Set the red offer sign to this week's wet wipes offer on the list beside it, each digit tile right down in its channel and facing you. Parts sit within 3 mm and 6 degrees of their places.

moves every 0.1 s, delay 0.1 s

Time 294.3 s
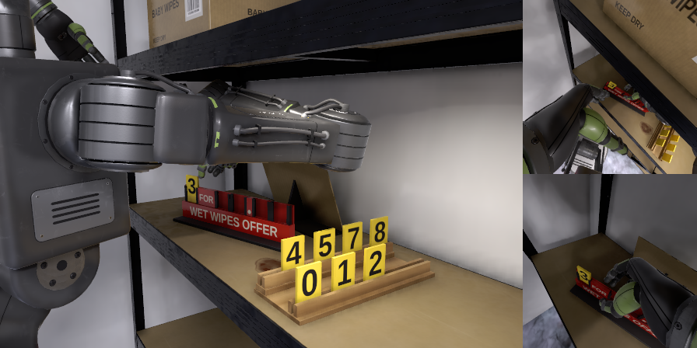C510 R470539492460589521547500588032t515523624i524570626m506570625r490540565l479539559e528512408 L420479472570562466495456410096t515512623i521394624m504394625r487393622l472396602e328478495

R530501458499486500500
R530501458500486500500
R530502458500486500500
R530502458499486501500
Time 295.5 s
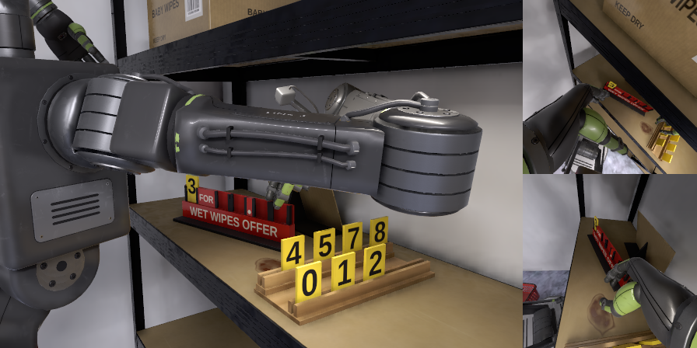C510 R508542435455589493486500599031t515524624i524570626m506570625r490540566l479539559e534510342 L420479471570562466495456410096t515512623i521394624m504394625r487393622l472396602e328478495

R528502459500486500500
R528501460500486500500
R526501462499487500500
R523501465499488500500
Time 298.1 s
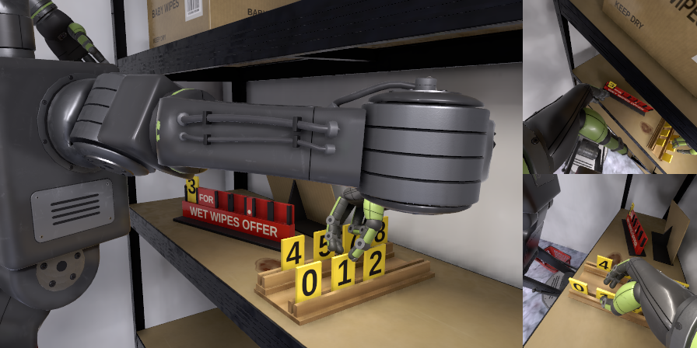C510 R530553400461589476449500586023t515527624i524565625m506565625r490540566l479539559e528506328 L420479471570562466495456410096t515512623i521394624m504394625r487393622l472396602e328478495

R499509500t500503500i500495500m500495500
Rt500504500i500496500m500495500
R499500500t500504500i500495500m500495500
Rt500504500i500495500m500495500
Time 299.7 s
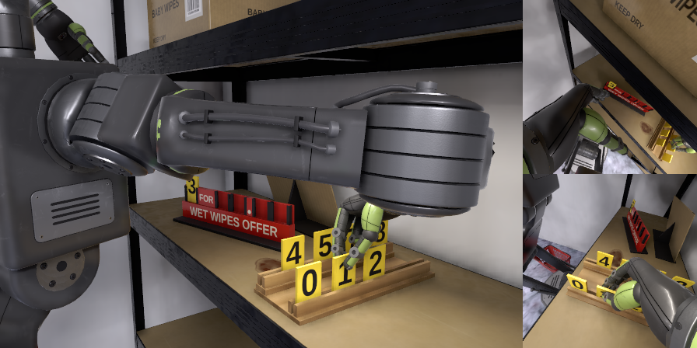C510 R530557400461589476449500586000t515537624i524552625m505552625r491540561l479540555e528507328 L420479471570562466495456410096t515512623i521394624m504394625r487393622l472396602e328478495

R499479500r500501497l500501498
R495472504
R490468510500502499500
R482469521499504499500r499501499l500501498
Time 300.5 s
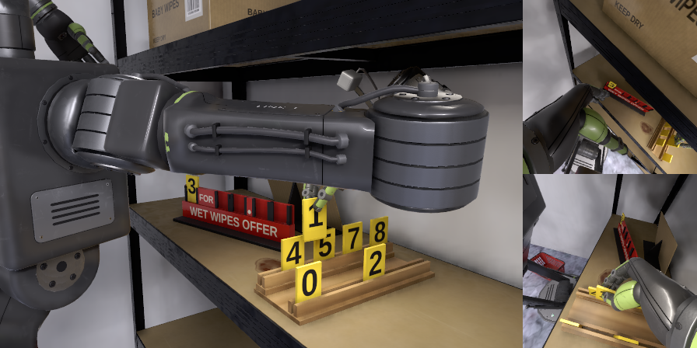C510 R519537415461589478458504591000t515537624i524552625m505552625r490542557l478542551e531507334 L420479471570562466495456410096t515512623i521394624m504394625r487393622l472396602e328478495

R468493539501513498500
R468501539502515498500
R469508538503517499500
R471513536503518499500
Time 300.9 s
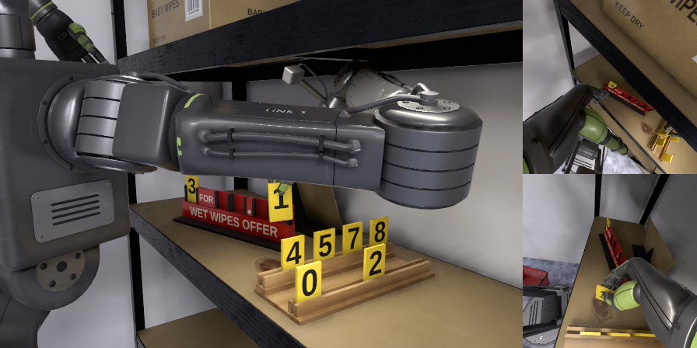C510 R506536434460591487477504597000t515537624i524552625m505552625r490542556l478542551e535509343 L420479471570562466495456410096t515512623i521394624m504394625r487393622l472396602e328478495

R472515535503518498500
R474515533504518499500e504505521
R475514530504519499500e504504521
R476513528504519499500
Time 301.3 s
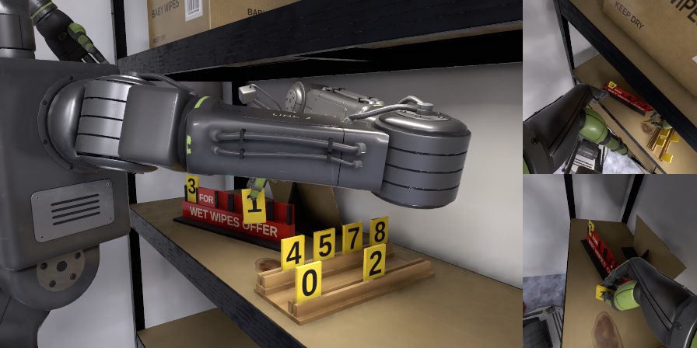C510 R495542450460591502504499600000t515537624i524552625m505552625r490542556l478542551e537511352 L420479471570562466495456410096t515512623i521394624m504394625r487393622l472396602e328478495

R476512528504518500500
R476506529503518501500
R476500529503519501500
R476496528503519501500
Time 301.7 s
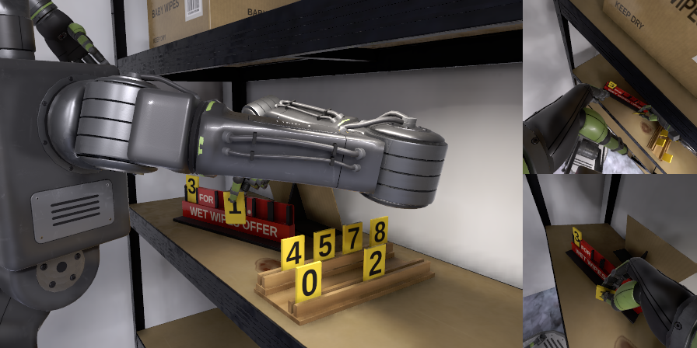C510 R486546462462591515527495596000t515537624i524552625m505552625r490542556l478542551e538516367 L420479471570562466495456410096t515512623i521394624m504394625r487393622l472396602e328478495

R476493528503519501500
R476486527503518501500
R478481527502517502500
R484479526501514502500e483491546
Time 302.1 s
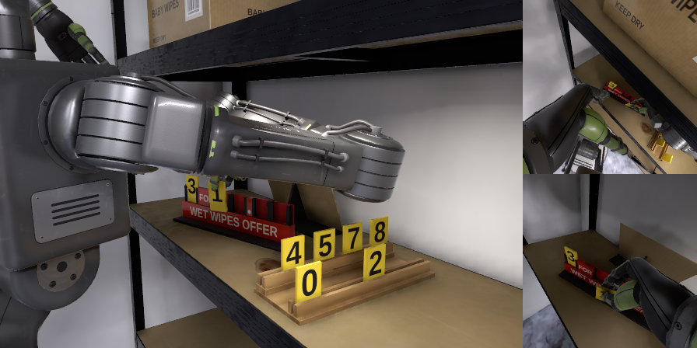C510 R476543476466590529553492585000t515537624i524552625m505552625r490542556l478542551e534520390 L420479472570562466495456410096t515512623i521394624m504394625r487393622l472396602e328478495

R491480523501511501500e487487534
R502483520501506501500
R511488518
R514493514
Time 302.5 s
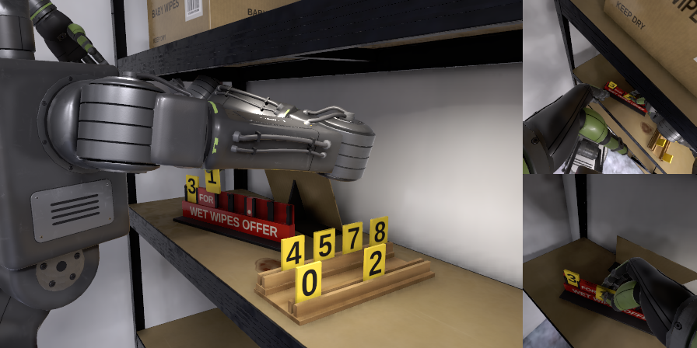C510 R473534488469588536566493575000t515537624i524552625m505552625r490542556l478542551e529515405 L420479472570562466495456410096t515512623i521394624m504394625r487393622l472396602e328478495

R512497510
R507498505
R502499501
hold
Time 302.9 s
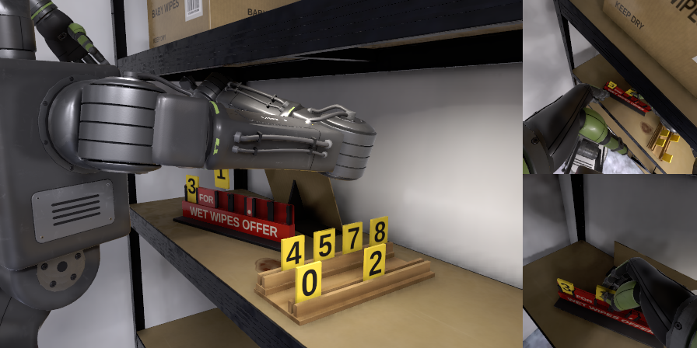C510 R478534492469588535566493575000t515537624i524552625m505552625r490542556l478542551e529515405 L420479472570562466495456410096t515512623i521394624m504394625r487393622l472396602e328478495

hold
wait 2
R501499498
R501499497
R501499497
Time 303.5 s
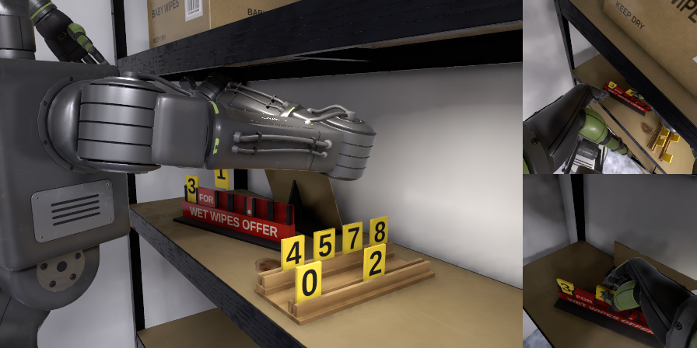C510 R478534492469588536566493575000t515537624i524552625m505552625r490542556l478542551e529515405 L420479472570562466495456410096t515512623i521394624m504394625r487393622l472396602e328478495

hold
hold
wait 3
R500500499500502499500
R500502499499502499500
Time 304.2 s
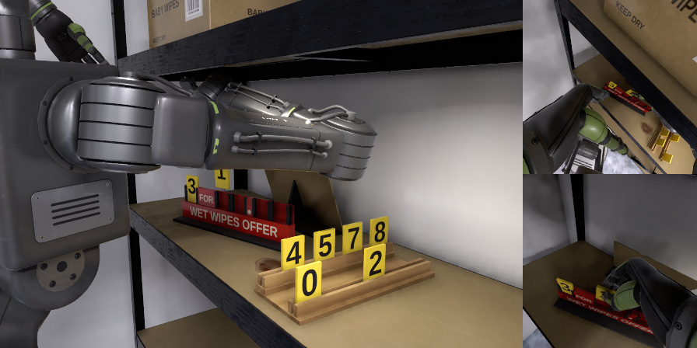C510 R478534492469588536566493575000t515537624i524552625m505552625r490542556l478542551e529515405 L420479472570562466495456410096t515512623i521394624m504394625r487393622l472396602e328478495

R501504501498501500500
R502505502498501501500
R502507502498500502500
R503508501498500502500
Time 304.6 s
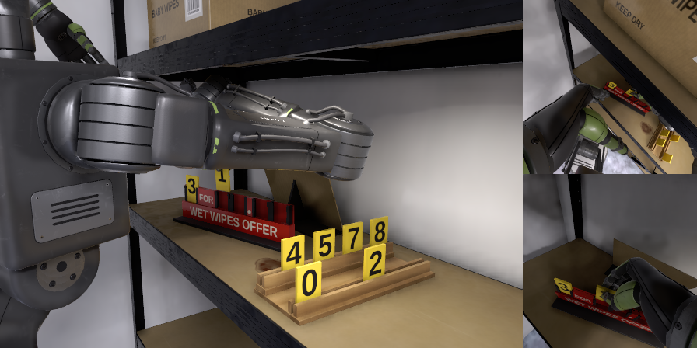C510 R478536493470589534568495573000t515537624i524552625m505552625r490542556l478542551e528515406 L420479472570562466495456410096t515512623i521394624m504394625r487393622l472396602e328478495

R503505500
R501501499500500501500
hold
hold
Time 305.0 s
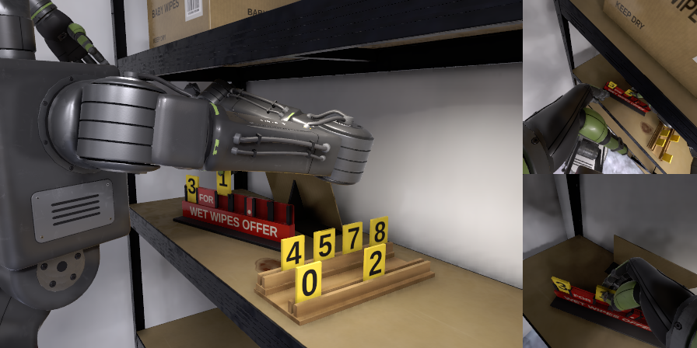C510 R479538494468589532568497573000t515537624i524552625m505552625r490542556l478542551e528517406 L420479472570562466495456410096t515512623i521394624m504394625r487393622l472396602e328478495

R500506498500500500500
R500513498499500500500t501519493i497490496r500501500
R500516498
R500515498e500507497
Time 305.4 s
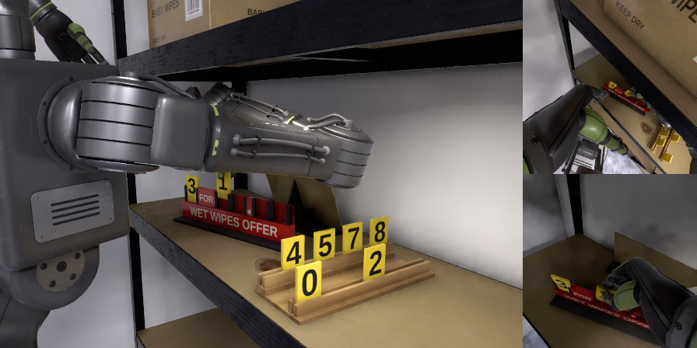C510 R479541494468589532568498574000t515537624i524552625m505552625r490542556l478542551e528518405 L420479472570562466495456410096t515512623i521394624m504394625r487393622l472396602e328478495

R500511498e501503497
R500506498
R500503498
hold
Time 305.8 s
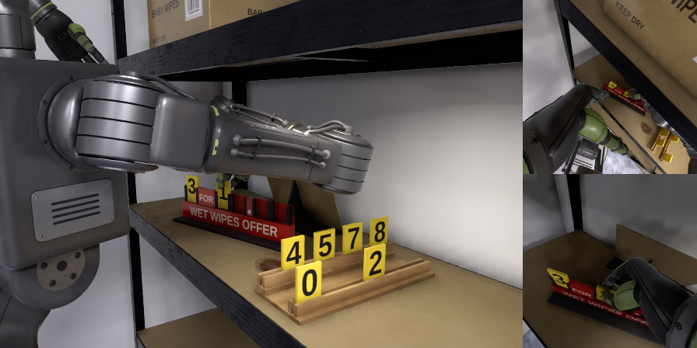C510 R479546494468589532568498574000t515537624i524552625m505552625r490543556l478542551e528520404 L420479472570562466495456410096t515512623i521394624m504394625r487393622l472396602e328478495

hold
Rt501515495i498493497m500492496
R500500499t500505499i499498499m500497499
Rt500499500i500501500m500501500
R500498498t500497500i500503500m499503500
R500492498500500501500t500495500i500505500m499505500
R501485497501499501500t500485500i500517500m500516500r500498503l500499504
